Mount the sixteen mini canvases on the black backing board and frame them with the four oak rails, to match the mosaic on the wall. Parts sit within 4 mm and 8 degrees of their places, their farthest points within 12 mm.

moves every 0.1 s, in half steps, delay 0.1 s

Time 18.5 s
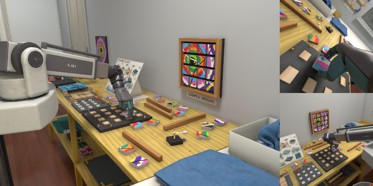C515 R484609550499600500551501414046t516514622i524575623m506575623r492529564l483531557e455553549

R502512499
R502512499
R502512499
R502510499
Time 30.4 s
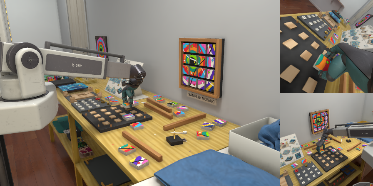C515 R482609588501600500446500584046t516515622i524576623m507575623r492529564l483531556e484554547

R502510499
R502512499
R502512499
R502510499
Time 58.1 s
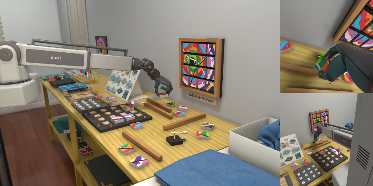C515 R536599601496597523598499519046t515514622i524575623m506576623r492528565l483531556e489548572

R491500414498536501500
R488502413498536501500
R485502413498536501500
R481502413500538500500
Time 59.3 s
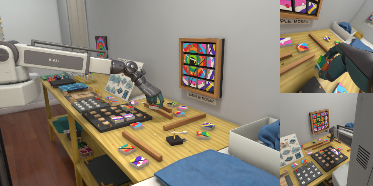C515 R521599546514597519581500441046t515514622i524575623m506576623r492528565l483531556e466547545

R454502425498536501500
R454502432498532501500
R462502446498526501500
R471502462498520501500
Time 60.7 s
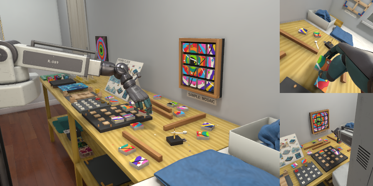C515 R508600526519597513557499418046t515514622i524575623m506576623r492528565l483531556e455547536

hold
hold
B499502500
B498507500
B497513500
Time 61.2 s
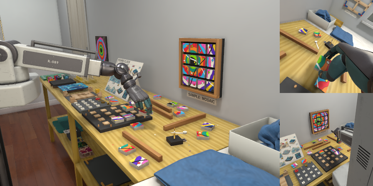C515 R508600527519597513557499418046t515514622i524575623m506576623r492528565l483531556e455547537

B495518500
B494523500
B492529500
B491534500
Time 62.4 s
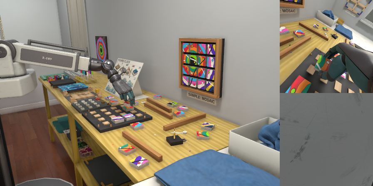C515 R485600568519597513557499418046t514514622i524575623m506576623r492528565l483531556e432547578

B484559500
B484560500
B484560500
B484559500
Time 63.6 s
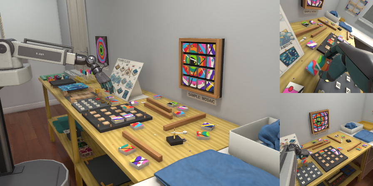C515 R448600633519597512557499418046t514514622i524575623m506576623r492528565l483531556e395547643

B490533500
B492528500
B494524500
B496519500
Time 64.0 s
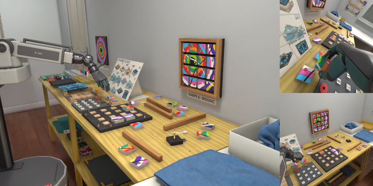C515 R440600646519597512557499418046t515514622i524575623m506576623r492528565l483531556e388547656

R502500499 B497513500
B498507500
hold
hold
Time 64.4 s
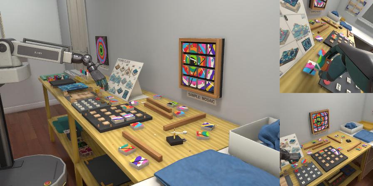C515 R438600652519597512557499418046t515514622i524575623m506576623r492528565l483531556e385547662

hold
hold
R511500485500510500500
R521500468500522500500
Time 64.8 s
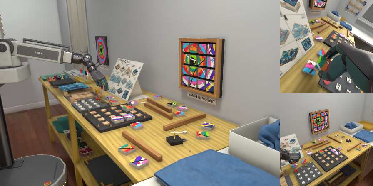C515 R438600652519597513557499418046t515514622i524575623m506576623r492528565l483531556e385547662

R528502453500530500500
R529502448500534500500
R530500445500536500500
R527500444500538503500
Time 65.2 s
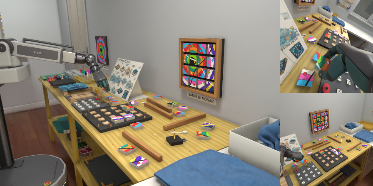C515 R443600643522597509540500408046t515514622i524575623m506576623r492528565l483531556e393547659

R525502446500538503500
R525500446498538501500
R524500447500536500500
R520500449500536500500
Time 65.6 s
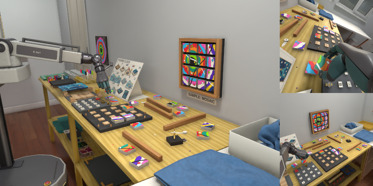C515 R448600631522597503512500401046t515514622i524575623m506576623r492528565l483531556e405548654

R517502451498538501500
R515502452498538501500
R515500452500538500500
R515500452500538500500
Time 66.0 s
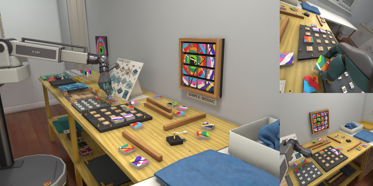C515 R452600620522598496484500401046t515514622i524575623m506576623r492528565l483531556e417548649

R513500456500536500500
R512500458500536500500
R512500458500538503500
R511502460500538503500
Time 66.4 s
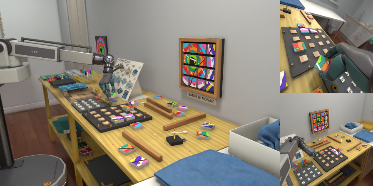C515 R455600609520597490454500411046t515514622i524575623m506576623r492528565l483531556e431548639

R512502462500538500500
R512500465500538500500
R512500465500536500500
R510502466500536500500
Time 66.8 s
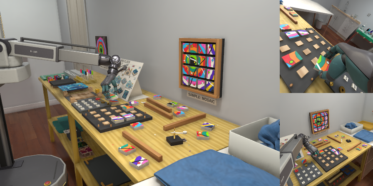C515 R457600601516598486434500425046t515514622i524575623m506576623r492528565l483531556e439548633

R510512469501536502500
R510524473501532502500t504526494i498485498
R507536483500520500500
R504540492500510500500
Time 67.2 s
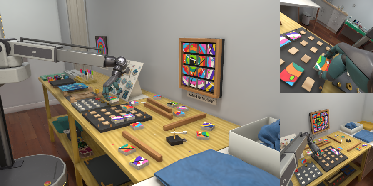C515 R459602594512598483416500445046t515514622i524575623m506576623r492528565l483531556e449551625

R500526497
hold
R500500500t501526493
hold
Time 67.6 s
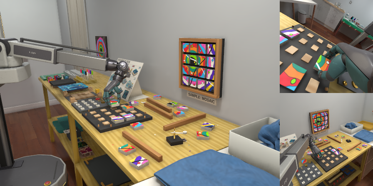C515 R459608593511598482414500449046t517514622i523575623m506575623r492528565l483531556e451556623

hold
R499502498497498500500
R496506498496496501500t500525494
R496508498
R500510500
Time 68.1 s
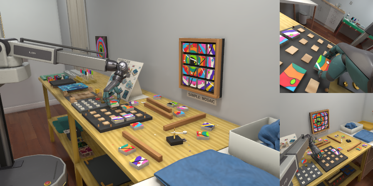C515 R459608593511597481415499448046t517515622i523575623m506575623r492528565l483531556e450557623

R502510499
R500512500
R500512500
R501512502
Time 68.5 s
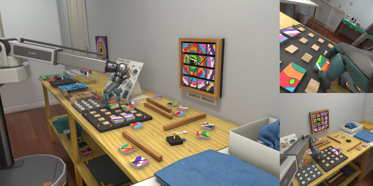C515 R459611593511597480415499447046t516514622i523575623m506575623r492528565l483531556e450559623

R501510502
R500508500
R500506500
Rt500525493
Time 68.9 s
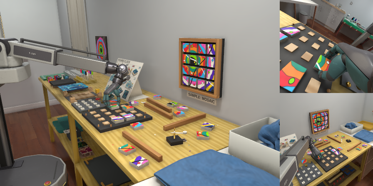C515 R459612593511597480415499447046t516514622i523575623m506575623r492528565l483531556e450560624

hold
hold
Rt500513498i500493499m500494498r500500499
R500502500t501500500i500499500m500499500r500501500l499500500
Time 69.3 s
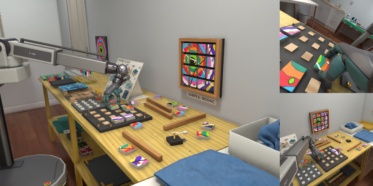C515 R459613593511597480415499447047t516514622i524576623m506576623r492529565l483531556e450561624

R500500500t500499500i500501500m500501500r499500500l500500499
R500498500t500499500r500500499l501500500
R502494499t500499500i500501500m500501500r500499500l501500500
R502490499
R500482500t500496500i499505500m500505500r500500501l500500501
R497476500501500502500t499493499i500510499m500508499r500501505l500499505
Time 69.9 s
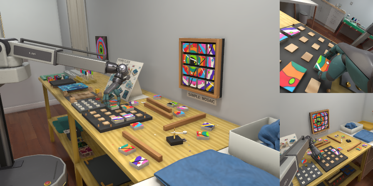C515 R459611593511597480415499447051t516512623i524578623m506578623r492528565l483531556e450560623

R489478491507500510500t499492499i500511499m500510499r500501506l499500506
R478484479514500520500t499496500i501507500r500500506l499501510
R470494472518502526500t500501500m500503500r499502507l499501509
R469504473518502526500r499501504l500500506
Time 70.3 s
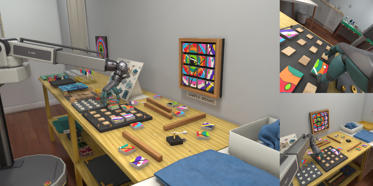C515 R456607591504599486415496447069t515504622i523589623m506588623r492529571l482531562e450556620

R481512484513500518500i500499500r500501503l500500504
R494516495r500501502l500501502
R500518500r500501502l500501502
R500524500l500501502
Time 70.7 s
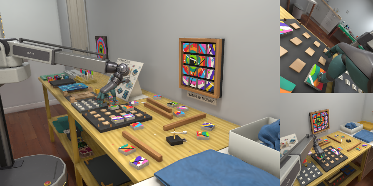C515 R451609587491599495416490447066t516507622i524588623m506588623r492530576l482531568e452558613

R500526500t499500500
R500530500
R499530498t498499501
R500530497
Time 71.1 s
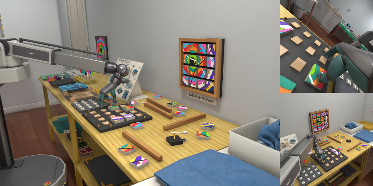C515 R451610588494600496416493447065t516508621i524588623m506588623r491531578l482532570e451558612

hold
Rt497498501
R499524498t497495502i500502500m500502500
R500498500t497493502i500503500m500503500
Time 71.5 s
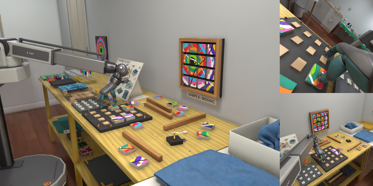C515 R451610588495600496416494447065t516508621i524588623m506588623r491531578l482532570e451558612

R501470504497496510500t497492501
R504450519496484505500
R503450532498470501500t501500499
R503472542500464500500t502502499
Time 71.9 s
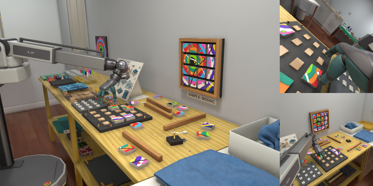C515 R451603590493600495420491440075t513501622i524591623m506591623r491531578l482532570e450553615

R505490545500462500500t502503500
R505498545502462499500
R504500544502462499500
R504500544502460499500
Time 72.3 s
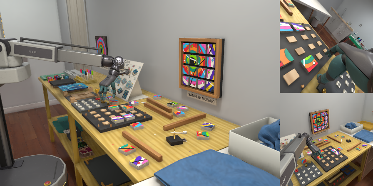C515 R452601600495600494440492420073t515504622i524591623m506591623r491531578l482532570e444550628

R504500541503460498500
R506500543503462498500
R504500544503462498500
R504500544502462499500
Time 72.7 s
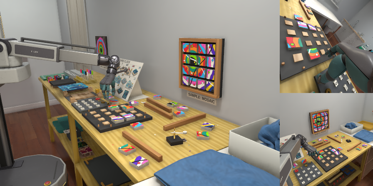C515 R453601610498600495470495405072t515504622i524591623m506591623r491531578l482532570e434549641

R503500542502462499500
R506500543504462499500
R506500543504462499500
R506500543503462500500
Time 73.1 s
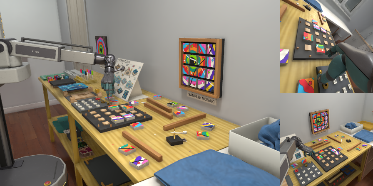C515 R454601618500600497494496400072t515504622i524591623m506591623r491531578l482532570e428548647

R503500542503462500500
R503500542504462499500
R506504543504462499500
R504518541503462500500
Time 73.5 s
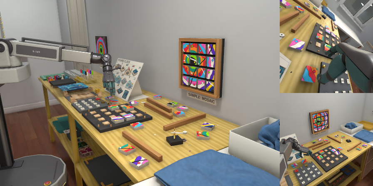C515 R454601628500600499523499403072t515504622i524591623m506591623r491531578l482532570e420547652

R504532537503466500500
R503542525502478499500
R504544512502488499500
R501530504
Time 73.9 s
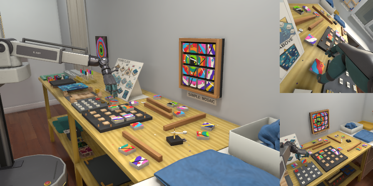C515 R455608634500600499543499410072t515504622i524591623m506591623r491531578l482532570e415552656

hold
hold
R502500499
R502502499i500498500m500498500
R503512498t500504499i500495500m500495500
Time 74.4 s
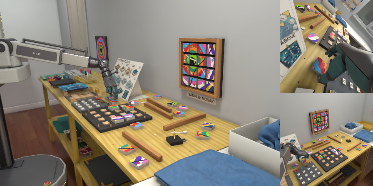C515 R455610635500600500544500410072t515504622i524591623m506591623r491531578l482532570e415555656

R503524498500502500500i500494500m500495500
R502528499t500504500i500493500m500495500
R502528499t500503500i500492500m500495500
R502522499t500503500i500492500m500495500
